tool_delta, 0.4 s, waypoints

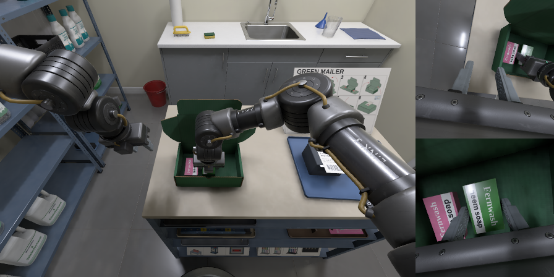R 4 621 404, 0 95 31, 100 0 -1, 58. L -200 430 349, 13 93 34, 99 -14 -1, 40. Base. Head 0 48. Camera 1522, 0 74 67, 100 0 0

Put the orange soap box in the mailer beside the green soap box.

R513504460500500500500 L500500500 B500500500
